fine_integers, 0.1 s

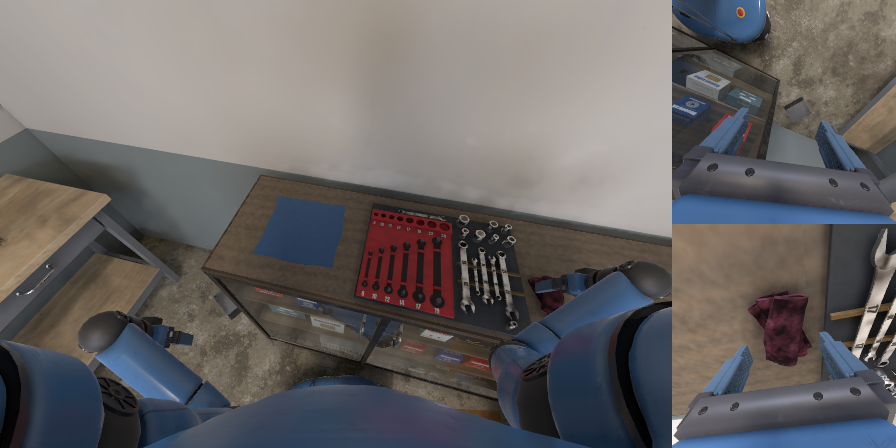R 349 -663 1055, 26 -8 -96, 29 96 0, 94. L 278 449 1003, 12 0 -99, 0 100 0, 94. Base. Camera 105 -3 1743, 60 -3 -80, -5 -100 0
34881,-66279,105488,4132,28370,-585,9400,27836,44937,100308,52,30205,17,9400,0,0,0

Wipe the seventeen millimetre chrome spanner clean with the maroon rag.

34916,-66199,103074,4186,28648,-495,9400,27778,44936,100328,52,30200,19,9400,-8,13,-1
